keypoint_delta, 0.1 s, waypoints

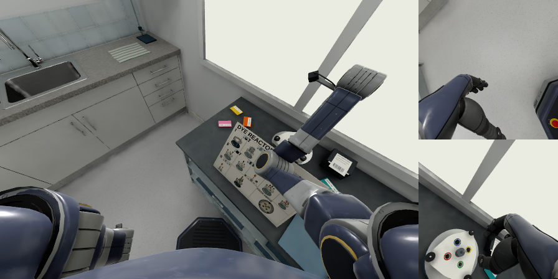R 434 417 392, -1 100 -3, 74 3 67, 37, tips 15 21 124, 24 73 125, 6 73 126, -10 40 66, -21 39 60. L -466 977 -58, 43 81 -40, 71 -57 -41, 96, tips 15 12 123, 21 -106 124, 4 -106 125, -13 -107 122, -28 -104 102. Base. Camera 1571, 0 82 57, 100 0 0

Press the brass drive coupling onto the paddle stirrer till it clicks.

R501464468497499503503499496t500499500m500501500r500500499l500500500 L500500500500499500500500499 B500500500
